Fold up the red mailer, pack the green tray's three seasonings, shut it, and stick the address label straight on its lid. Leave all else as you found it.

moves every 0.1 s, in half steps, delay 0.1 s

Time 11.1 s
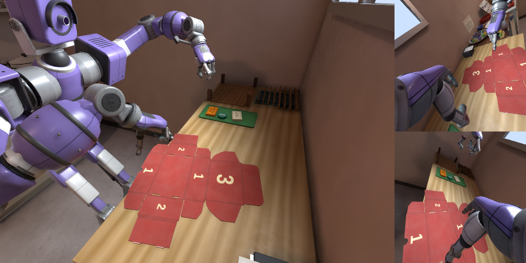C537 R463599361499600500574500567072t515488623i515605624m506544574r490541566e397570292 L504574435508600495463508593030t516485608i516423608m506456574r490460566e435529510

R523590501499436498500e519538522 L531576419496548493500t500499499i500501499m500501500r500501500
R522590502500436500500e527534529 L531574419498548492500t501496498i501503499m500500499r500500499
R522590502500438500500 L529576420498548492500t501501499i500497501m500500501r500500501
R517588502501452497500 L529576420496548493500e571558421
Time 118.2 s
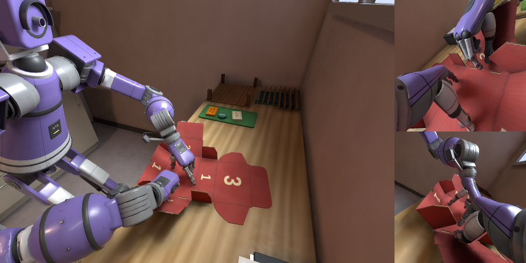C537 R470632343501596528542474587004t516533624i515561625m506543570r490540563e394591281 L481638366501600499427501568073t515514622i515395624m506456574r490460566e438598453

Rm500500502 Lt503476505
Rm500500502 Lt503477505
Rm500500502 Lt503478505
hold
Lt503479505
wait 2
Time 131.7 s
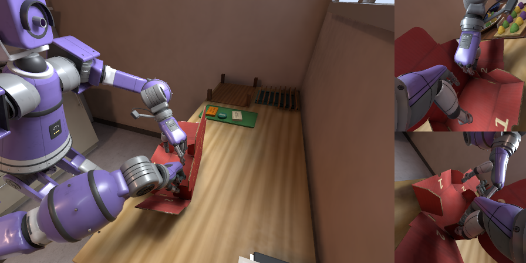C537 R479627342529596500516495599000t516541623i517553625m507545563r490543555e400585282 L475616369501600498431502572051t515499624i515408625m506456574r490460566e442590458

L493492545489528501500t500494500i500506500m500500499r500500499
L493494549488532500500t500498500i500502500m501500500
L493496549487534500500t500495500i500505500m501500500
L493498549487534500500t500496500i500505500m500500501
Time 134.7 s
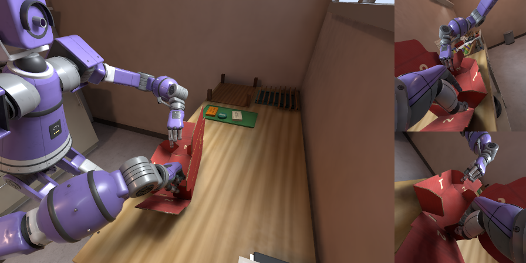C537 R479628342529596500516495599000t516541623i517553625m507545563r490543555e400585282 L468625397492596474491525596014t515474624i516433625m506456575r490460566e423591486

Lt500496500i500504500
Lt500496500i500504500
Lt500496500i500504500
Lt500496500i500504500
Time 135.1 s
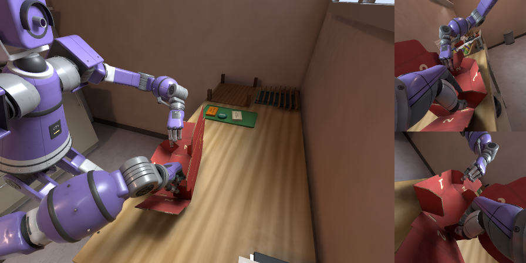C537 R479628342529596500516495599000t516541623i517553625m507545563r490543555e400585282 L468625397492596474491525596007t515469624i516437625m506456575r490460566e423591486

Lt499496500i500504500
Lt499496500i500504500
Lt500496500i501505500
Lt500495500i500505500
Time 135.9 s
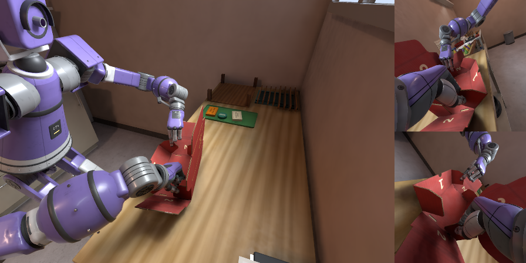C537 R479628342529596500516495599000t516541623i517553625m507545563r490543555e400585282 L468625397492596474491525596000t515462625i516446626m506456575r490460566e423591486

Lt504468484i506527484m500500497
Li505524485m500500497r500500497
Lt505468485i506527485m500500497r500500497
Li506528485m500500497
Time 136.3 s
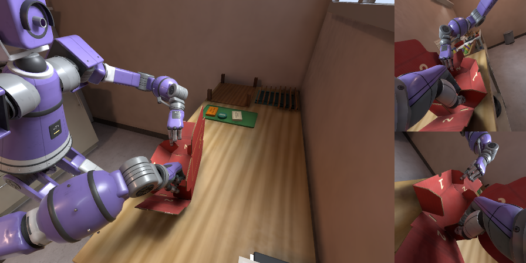C537 R479628342529596500516495599000t516541623i517553625m507545563r490543555e400585282 L468625397492596474491525596000t514460624i517448625m506456571r490460563e423591486

L502498499t505470486m500500497r500500497
L504498498t505471486i506530484m500500497
Lm500500497r500499497
hold
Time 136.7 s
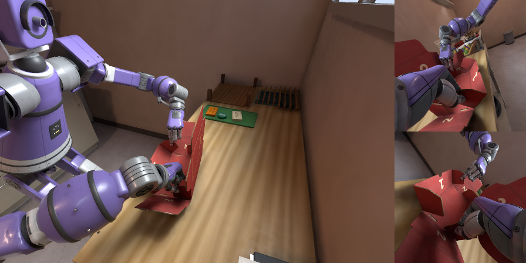C537 R479628342529596500516495599000t516541623i517553625m507545563r490543555e400585282 L468624397492596474491525596000t514459624i517448625m506456567r490460559e423591486

Lm500500497r500499498
hold
L504502498
L510506497t506471485m500499499r500498499
L518510495
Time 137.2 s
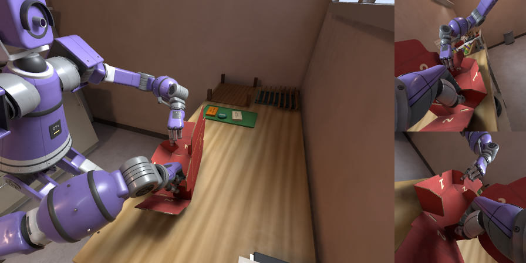C537 R479628342529596500516495599000t516541623i517553625m507545563r490543555e400585282 L469625397492596474491525596000t514459624i517448625m506456564r490458556e423591486

L527512495
L529516495
L528520494
L527526495
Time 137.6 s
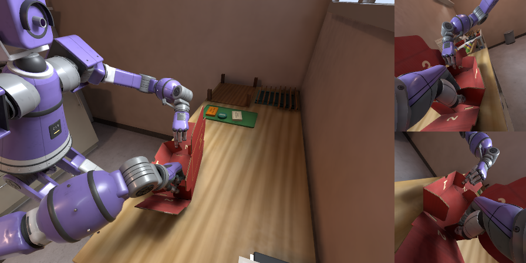C537 R479628342529596500516495599000t516541623i517553625m507545563r490543555e400585282 L474627396491596474491525596000t515459624i517448625m506455563r490457556e426592483

L527530495
L520530496
L514528497
L509528500
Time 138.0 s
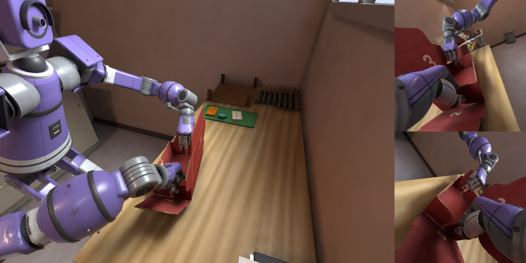C537 R479628342529596500516495599000t516541623i517553625m507545563r490543555e400585282 L479631395491596474491525596000t515459624i517448626m506455563r490457556e428594478

L503526501
L501526502
hold
L501522502501498506500t505472486i506530483
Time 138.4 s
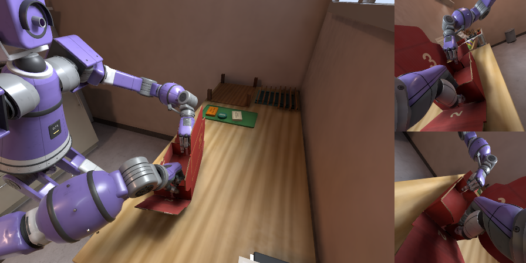C537 R478628342529596500516495599000t515541623i517553625m507545563r490543555e400585282 L479632395493596473492526596000t514458623i517447626m506455563r490457555e428595477

L501518502504498516500
L499518503503500519500
L502518504503500514500
L502520504
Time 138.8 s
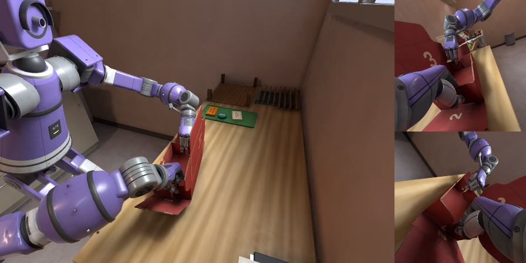C537 R478628342529596500516495599000t515541623i517553625m507545563r490543555e400585282 L479632395487596474490525596000t513458623i517447626m506455563r490457555e429595476

hold
hold
L502520504503500510500
L502518504504500516500
L501518502502500517500
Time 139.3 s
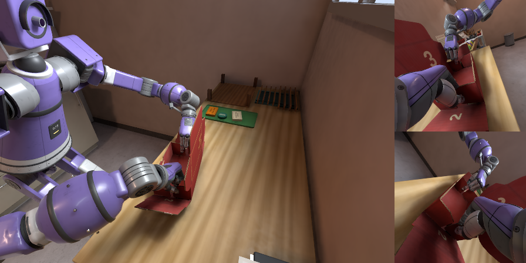C537 R478628342529596500516495599000t515541623i517553625m507545563r490543555e400585282 L479632395484596475489524597000t513458623i517447626m506455563r490457555e430595476

L502518504502498512500
L502520504
hold
hold
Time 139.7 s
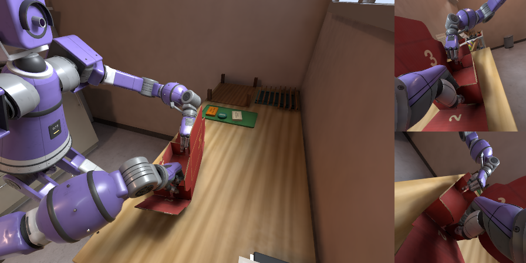C537 R478628342529596500516495599000t516541624i518553625m507545563r490543555e400585282 L479631395481595475488523597000t513458623i517447626m506455563r490457555e430594475

Rt504514495i503485494
Rt499500500i500499500
Rt500499500i499501500
Rt500499500i499501500
Rt501498499i500502499
Rt501498499i500502499
Rt500493500i499507499m500498503r500498504
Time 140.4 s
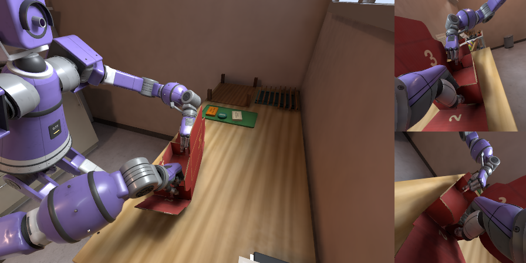C537 R478629342528596500516495599000t515538623i517555625m507545563r490543555e400586282 L479631395481595475488523597000t513458623i517447626m506455563r490457555e430594475

Ri499507500m500499504r500497506
Ri499505501m500499507r500497507
Rt500498501r500499506
R503486501t500493501i499506501r500500505
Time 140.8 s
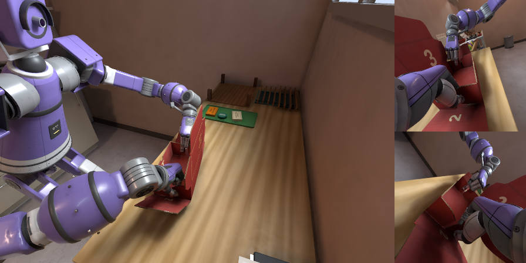C537 R478629342528596500516495599006t515532624i516562625m507543569r490540562e400586282 L479631395481595475488523597000t513458623i517447626m506455563r490457554e430594475

R503458501t500488501i500512500m500500502
R498436488502500504500t500487500i500513500m500500502
R489428467508500510500m499500502
R481436444511500517500m499500503
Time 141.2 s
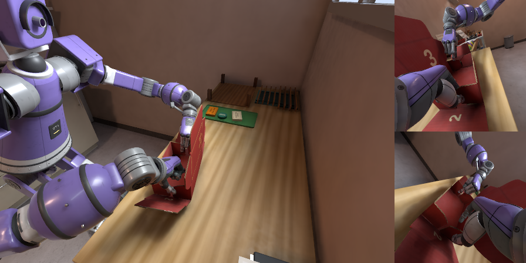C537 R477618340527596501516494599024t515520625i515574626m507543572r490540566e401583281 L479631395481595475488523597000t513458623i517447626m506455563r490457554e430594475

R472454424514500522500
R468466413518500524500e470474473
R466474409518500524500
R471482404519500519500
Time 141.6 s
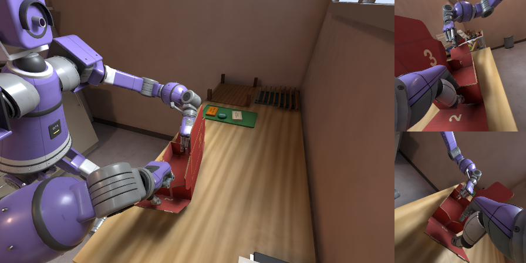C537 R470608324511599513517485597028t515518624i515577626m506543574r490540566e395577275 L479631395481595475488523597000t513458623i517447626m506455563r490457554e430594475

R476500402525498509500
R483526411530500500500
R489556431535500497500
R496570472534500495500
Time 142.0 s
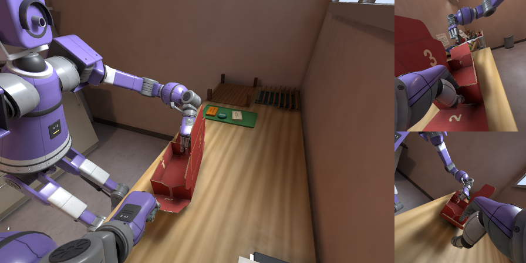C537 R464610305507594533518467593028t515518624i515577626m506543574r490540566e389577272 L479631395481595475488523597000t513458623i517447626m506455563r490457554e430594475

R506562524527500495500
R513538557517500498500e505530513
R517508568e504512507
R516486562t500497500i500503500e504502503
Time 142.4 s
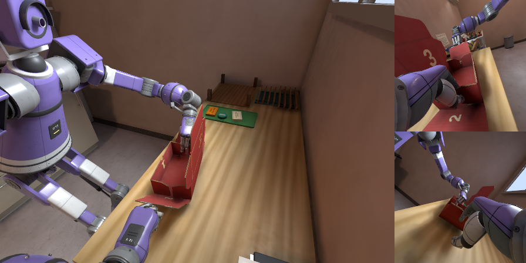C537 R465620311509587549516450585028t515518624i515577626m506543574r490540566e389585276 L479631395481595475488523597000t513458623i517447626m506455563r490457555e430594475

R513476557500500500500e505498502
R511472553 L496514502
R511474553 L496516502
R513482557t500499500i499502500 L496518502
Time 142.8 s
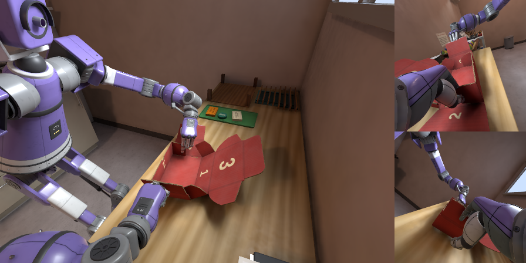C537 R468615323509587549516450585031t515515624i515579626m506543574r490540566e391585276 L479632395479595475487522597000t513458623i516447626m506455563r490456555e431595474

R511490558t500499500 L496520502
R511496558t500498500i499503500
R513504557
R512516555i500503499
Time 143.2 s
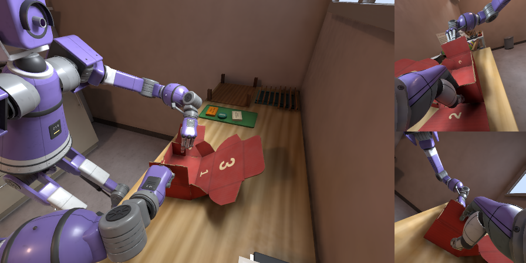C537 R470613336509587549516450585033t515514624i515579626m506543574r490540566e393587278 L479632395479595475487523597000t513458623i517447626m506455563r490456555e431595474

R510532547e513514516
R508542536499500498500t500502500i500499500
R504550525496500500500t501508499i501493500m500500499r500500499 L496520502
R502540512494500501500t501516498i501484499m501500497r500500497
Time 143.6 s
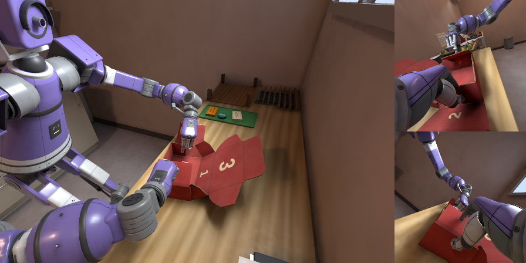C537 R472619345509587549516450585033t515514624i515579625m506543574r490540566e396590282 L479632395479595475487523597000t513458623i516447626m506455563r490456555e431595474

R502522504t502523495i503476495
Rt500497501i500501501m500500501r500500501
Rt499495501i500505500
Rt499494501
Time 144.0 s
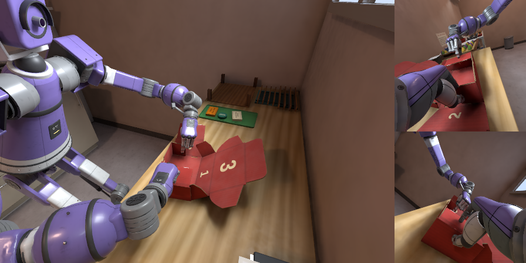C537 R472622346509588547516452586023t516520624i515573625m506543573r490540564e397591283 L479632395479595475487522597000t513458623i516447626m506455563r490456555e431595474

R500498491500500500500i499504500r500500501 L495514503501502497500
R499480473503500501500t500499500 L494502501499502489500t505473487
R498466458498500501500t500501500 L493498499498500488500
R493458449491500500500i500498500 L496500500
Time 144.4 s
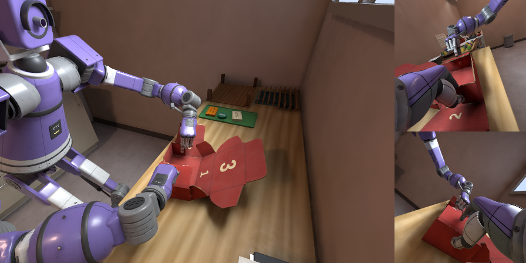C537 R472620342509587548516451586031t515516624i514580625m506543574r490540566e396591282 L479632395484595475489524597000t513458623i516447626m506455563r490456555e430595475

R491452450480504504500t500499500i501499500
R489446456469512510500t500499500e491438466
R490446469461522512500t500497500i500502500
R491450484461536512500t500498500
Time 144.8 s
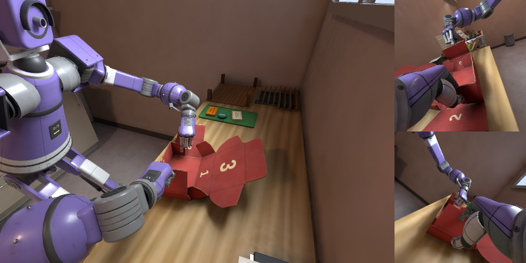C537 R470609331507595531524468592030t515516624i515578625m506543574r490540566e394581276 L479632394485595474489524596000t513458623i517447625m506455563r490456555e429595476

R497460499470548512500t500496500i500503500
R504476511484556509500
R508488519493560504500t500496500i500503500 L500504500
R508492523496562502500
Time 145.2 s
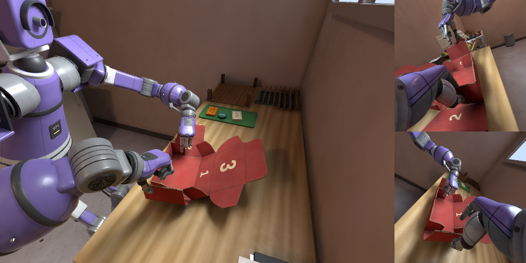C537 R469602331507599509558489580035t515512624i515581625m506543574r490540566e391571271 L479632394485595474489524596000t513458623i516447625m506455563r490456555e429595476

R509496525500564500500t500497500i500503500
R510500526502564499500
R509502525501562497500t500498500i500503500
R508504523501564497500t500498500
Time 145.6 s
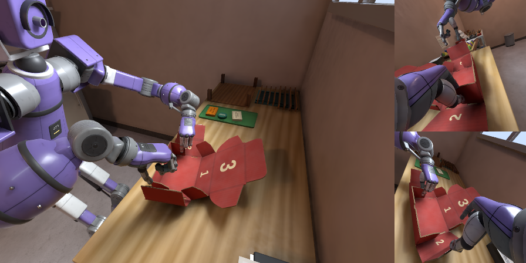C537 R471602336510599504588489545040t515509624i515584625m506543574r490540566e391570271 L478632394485595474489524596000t513458623i517447625m506455563r490456555e429595476

R507508521502564495500t500498500i500502500
R508512523502564492500e545520532
R506526519501556493500t500499500i500501500
R504544516501546493500
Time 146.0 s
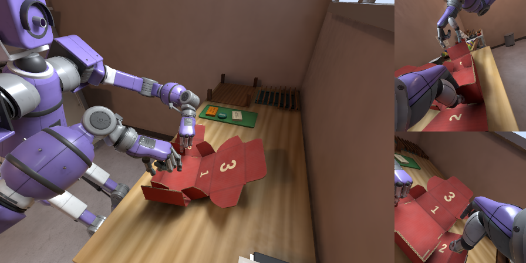C537 R473604341516599500599484500043t515507625i515586625m506543574r490540566e399574277 L478631394485596474489524596000t513458623i517447625m506455563r490456555e429595476

R502554512500532496500
R501552506
R502538499500504500500
hold
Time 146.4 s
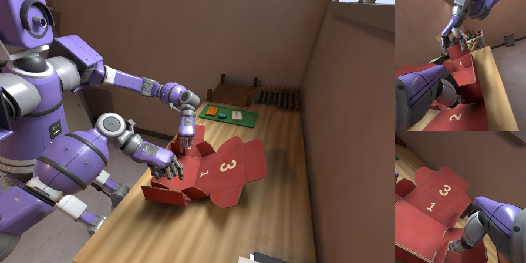C537 R473614343517598497597482482044t515507625i515587625m506543574r490540566e404581283 L479632394485595474489524596000t513458623i517447625m506455563r490456555e429595476

R500504500
hold
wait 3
R498498501
hold
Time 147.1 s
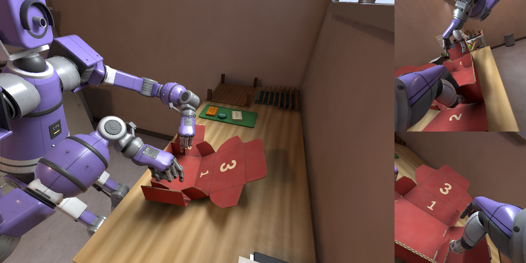C537 R473615342518598497597482481044t515507625i515587625m506543574r490540566e403583283 L479632394485595474489524596000t513458623i517447625m506455563r490456555e429595476

hold
hold
R500510500
R497518499
R499518498
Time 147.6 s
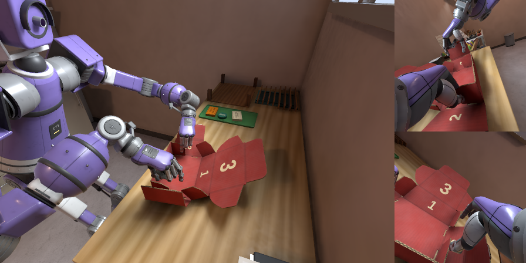C537 R473616343518598497597482481044t515507625i515587625m506543574r490540566e403583283 L479631394485595474489524596000t513458623i517447625m506455563r490456555e429595476

R500512500
R500510500
R500510500499498498500
R500512500e498500496
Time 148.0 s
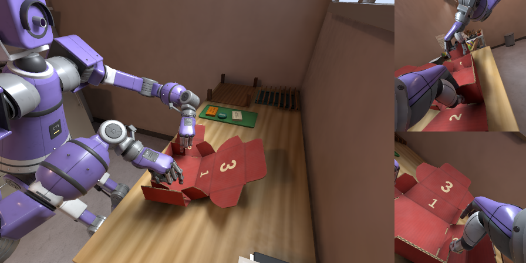C537 R473618343518598497597482481043t515507624i515587625m506543574r490540566e402584283 L479632394485596474489524596000t513458623i516447625m506455563r490456555e429595476

R500514500499500498500t501499500e499500498
hold
hold
Rt501496500
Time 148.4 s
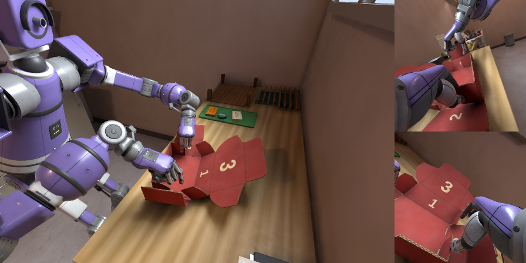C537 R473619343519598497597481482042t515509624i515587625m506543574r490540566e402583283 L478632395485596475489524596000t513458623i516447625m506455563r490456555e429595476

hold
Lt504478491i505523489
Rt500495500 Lt501492497i501508497
Lt500501500i500499500
Rt501494500 Lt500501500i500499500
Lt500502500i500499500
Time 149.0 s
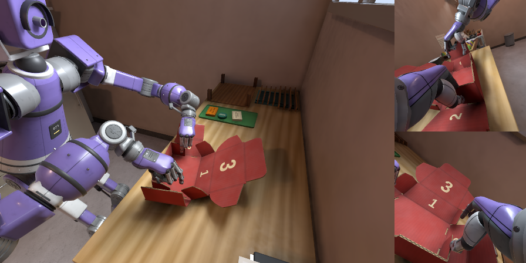C537 R473619343518598497597481482042t515509624i515587625m506543574r490540566e402583283 L478632395485596474489524596000t512459624i516445626m506455563r490456555e429595476

R497512499t501493500 Lt500502500i500499500
Lt501506500i499494499m500500502r500501502
Rt500492500 Lt502510500i499491499m500499504r500501505
Lt502507501i499493500m500500505r500501505
Rt500491500 Lm500501507r500501505
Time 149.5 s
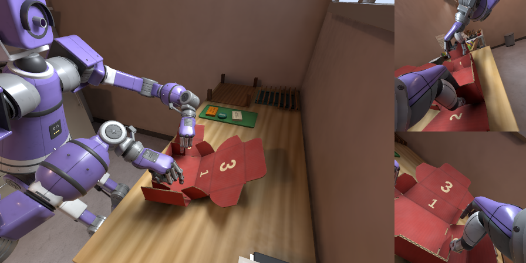C537 R473619343519598497597481482042t515509624i515587625m506543574r490540566e402583283 L478632395485595474489524596003t513466624i516440625m506455565r490457558e429595476

L500496500t501502500i500498500r500501505
L503474501t501501500m500500502r500501504
Rt500491499 L505446502501500497500t501502500i500499500m500500502r500501503
R496512500 L511424503502502495500t500503500i499498500r500501502
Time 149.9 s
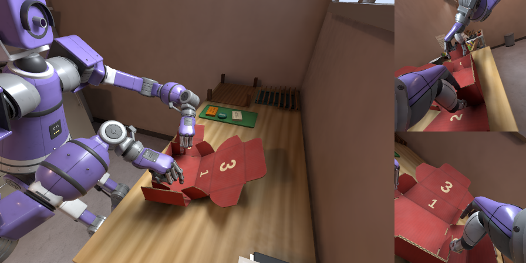C537 R473619343519598497597481482042t515508624i515587625m506543574r490540566e402583283 L478630395485595474489524596009t515470624i515436625m506456571r490459564e429594477

R493512499t500491499 L520418503504504491500t500504500i499497500e523458501
R493512499t501491500 L546440500510512476500t500504500i500496500m500500502
R494512501 L567472498516520462500
L576488497517524456500t500504500i500496500
